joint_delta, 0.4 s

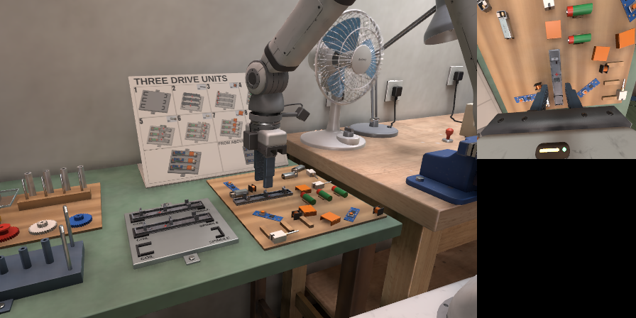R joints -18 20 114 0 45 106, 502 144 895, 0 0 -100, -100 -4 0, 34. Torso joints 417. Camera -95 420 1172, 89 -32 -33, -34 -94 0

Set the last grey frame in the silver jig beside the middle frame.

R500522516500463500500
